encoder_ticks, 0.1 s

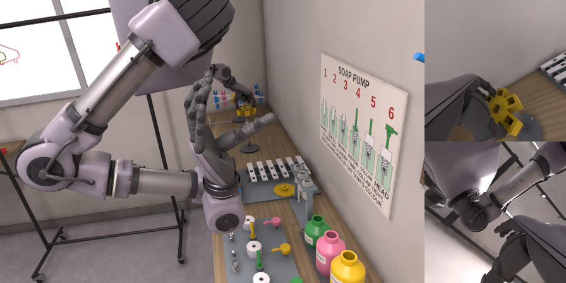R joints -60 -4 128 7 109 -10, 70 -302 594, 60 -28 75, -75 12 65, 96, tips 15 -12 123, 26 105 124, 5 106 125, -16 106 122, -40 102 103. L joints -20 59 88 68 -32 -11, 385 595 223, -1 0 -100, -100 7 1, 33, tips 14 -15 124, 23 -80 126, 5 -45 63, -12 -43 55, -28 -40 51. Torso joints 706. Base. Camera -64 -724 747, 18 88 -44, 96 -26 -14
1366,2005,3509,2130,3291,1932,96,15,-12,123,26,105,124,5,106,125,-16,106,122,-40,102,103,1818,2725,3044,2817,1680,1921,33,14,-15,124,23,-80,126,5,-45,63,-12,-43,55,-28,-40,51,706,0,0,2048

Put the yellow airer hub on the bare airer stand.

1366,2006,3508,2130,3291,1932,96,15,-12,123,26,105,124,5,106,125,-16,106,122,-40,102,103,1820,2719,3042,2809,1679,1920,17,18,-40,119,21,-55,120,5,-44,63,-12,-44,55,-28,-40,51,706,0,0,2048
